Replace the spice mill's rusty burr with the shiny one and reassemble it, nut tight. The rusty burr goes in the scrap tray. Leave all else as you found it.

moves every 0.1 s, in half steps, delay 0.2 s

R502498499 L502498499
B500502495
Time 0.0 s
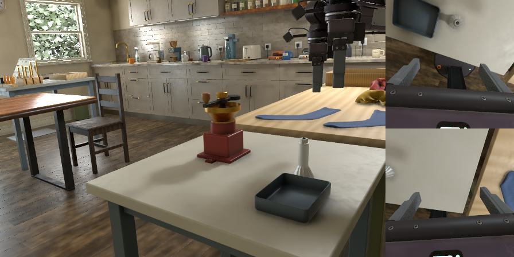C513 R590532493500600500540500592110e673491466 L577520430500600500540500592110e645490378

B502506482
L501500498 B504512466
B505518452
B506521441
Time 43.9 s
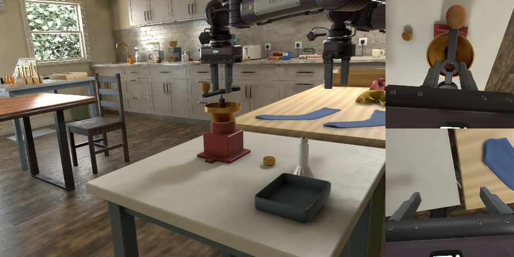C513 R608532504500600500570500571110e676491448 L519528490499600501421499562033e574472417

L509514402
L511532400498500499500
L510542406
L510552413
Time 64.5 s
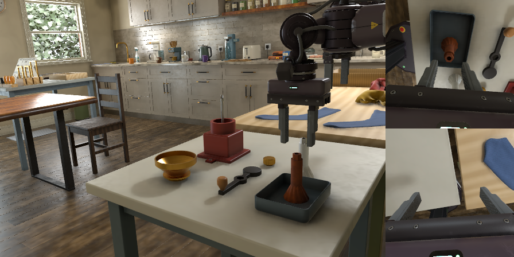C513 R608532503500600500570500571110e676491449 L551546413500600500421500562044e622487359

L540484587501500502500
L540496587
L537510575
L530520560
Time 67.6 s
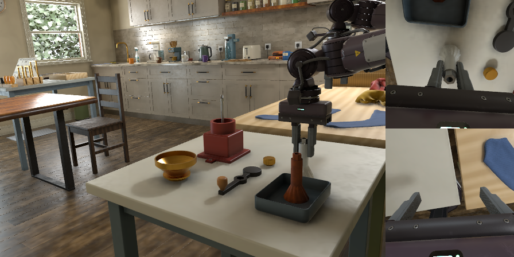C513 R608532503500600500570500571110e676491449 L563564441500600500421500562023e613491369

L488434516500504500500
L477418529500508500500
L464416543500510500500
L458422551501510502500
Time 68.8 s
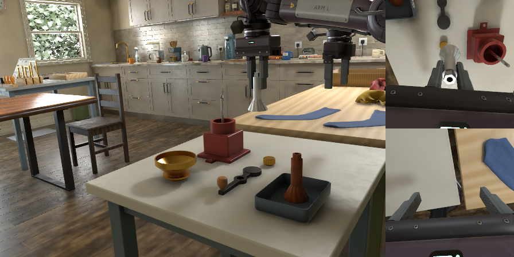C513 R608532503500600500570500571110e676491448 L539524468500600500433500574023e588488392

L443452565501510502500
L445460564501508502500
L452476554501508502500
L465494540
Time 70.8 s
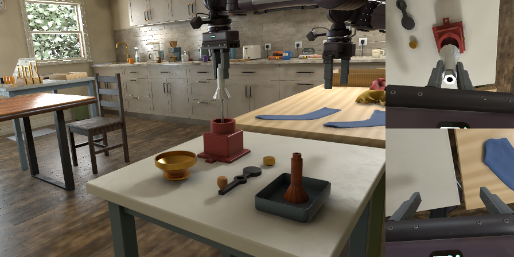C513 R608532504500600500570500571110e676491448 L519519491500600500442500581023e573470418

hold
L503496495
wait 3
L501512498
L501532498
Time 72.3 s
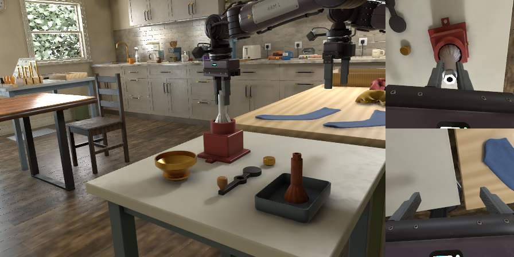C513 R608532504500600500570500571110e676491448 L519539491500600500442500581023e574470419

L503504497
hold
hold
L503498495500500500521
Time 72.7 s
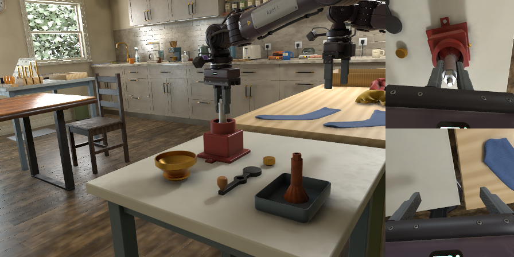C513 R608532504500600500570500571110e676491448 L519545491500600500442500581023e573468421

hold
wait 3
L501498498
hold
hold
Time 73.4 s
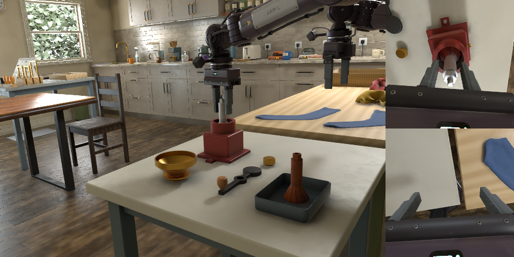C513 R608532504500600500570500571110e676491448 L519545491500600500442500581044e573468420

L501486498
L501464498
L503442495
L503428495
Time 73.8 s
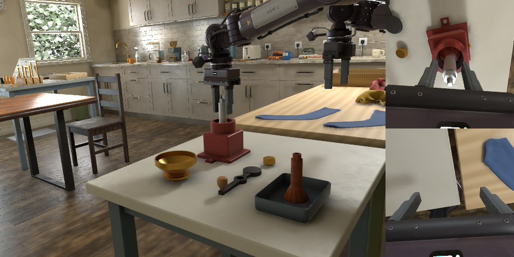C513 R608532504500600500570500571110e676491448 L519544491500600500442500581044e573468420

L500434492500498500480
L495454483
L484478463498494501500
L468498436500490500500
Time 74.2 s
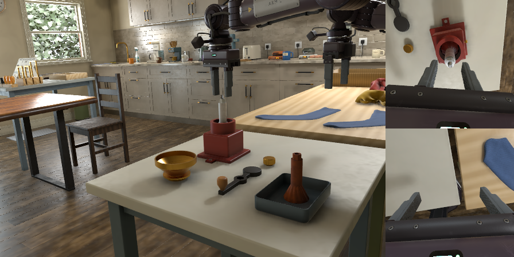C513 R608532503500600500570500571110e676491448 L519531490500600500441500581044e574471418

L458516414500488500500
L454526407500488500500
L456534406500486500500
L457540410500486500500
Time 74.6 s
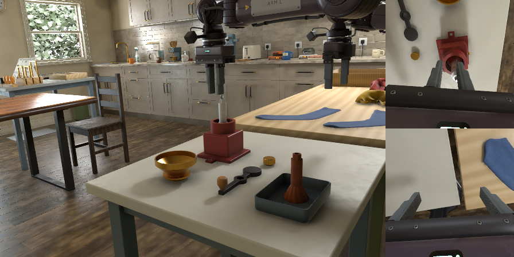C513 R608532504500600500570500571110e676491448 L514529480500600500437500578025e574476410

L458546414500486500500
L459552418500486500500
L463562423498488501500
L470570433498488501500
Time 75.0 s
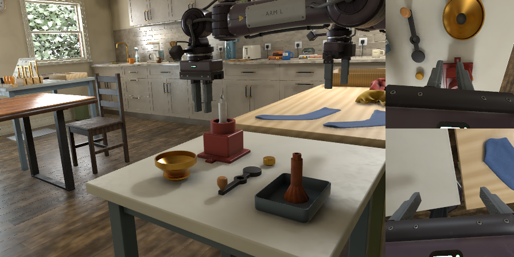C513 R608532503500600500570500571110e676491448 L502539458500600500428500570024e574480401

L479566452500490500500
L492554477501494502500e485492498
L500534494501496502500e487494499
L504512499
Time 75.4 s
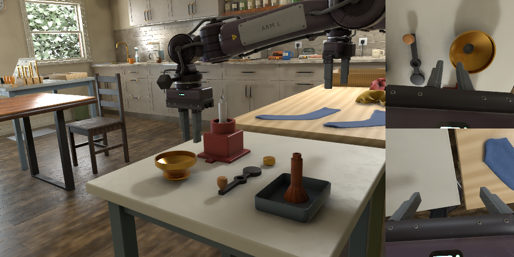C513 R608532503500600500570500571110e676491448 L495554443501600500422501563024e572480399

hold
hold
hold
hold
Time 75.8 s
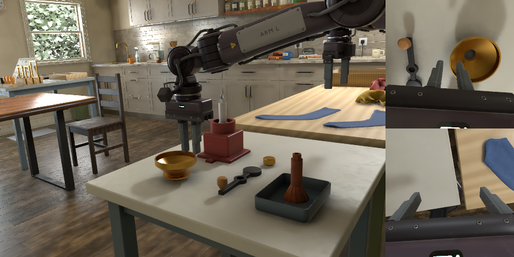C513 R608532503500600500570500571110e676491448 L495558443500600500421500562024e571480398

hold
hold
L502498501
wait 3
L501514498
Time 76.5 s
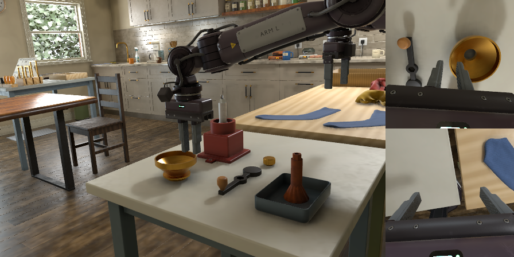C513 R608532503500600500570500571110e676491448 L495558443500600500421500562024e571480398

L501530498
L502532499
L502526499
L502514499
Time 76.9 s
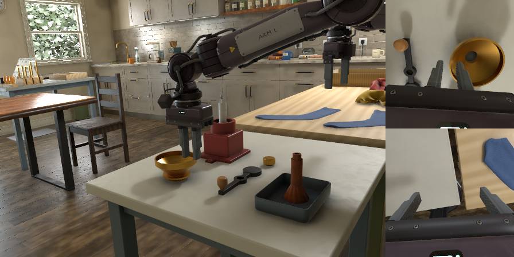C513 R608532503500600500570500571110e676491448 L495563443500600500421500562024e569479399

hold
hold
L504498499500500500476
L504498499
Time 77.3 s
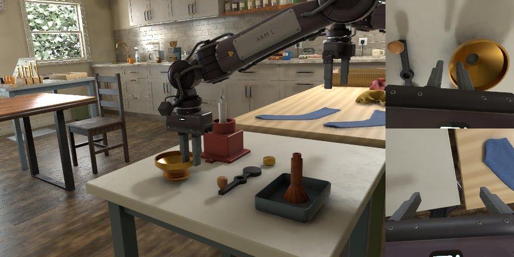C513 R608532503500600500570500571110e676491448 L495566443500600500421500562024e568478400

hold
hold
hold
hold
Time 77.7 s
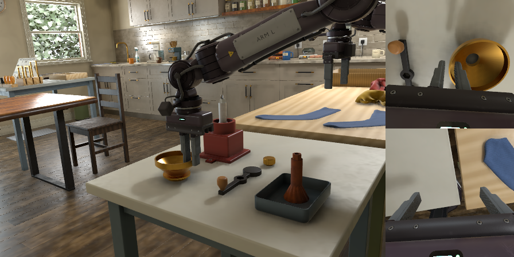C513 R608532503500600500570500571110e676491448 L495566443500600500421500562010e568478400

hold
hold
L504476499
L506452500
L514428513
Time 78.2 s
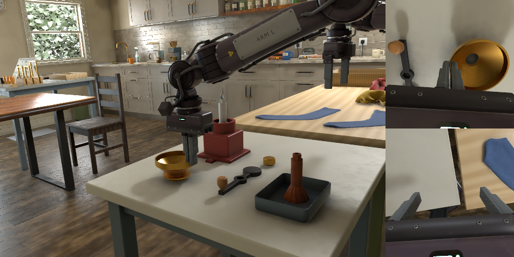C513 R608532503500600500570500571110e676491448 L495566443500600500421500562002e568478400

L526412526
L535408538
L541412547
L546416550
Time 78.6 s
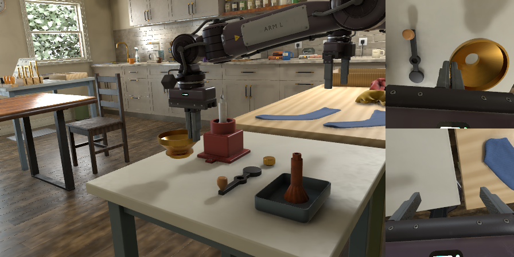C513 R608532503500600500570500571110e676491448 L498549447500600500421500562002e573481398

L547420554
L550424555
L553424558
L555428560
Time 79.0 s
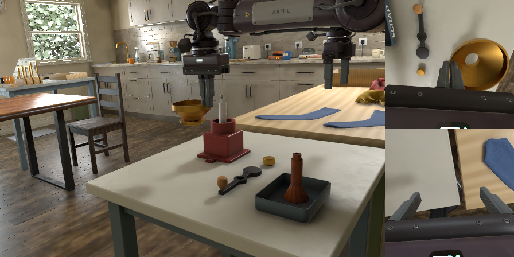C513 R608532503500600500570500571110e676491448 L507534457500600500421500562002e576482399

L556434562
L556442564
L556454562
L547478552
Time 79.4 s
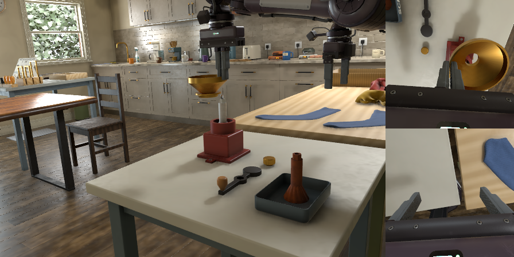C513 R608532503500600500570500571110e676491448 L520517472500600500421500562002e576480403

L534504536
L520522520
L510528506
L503518497
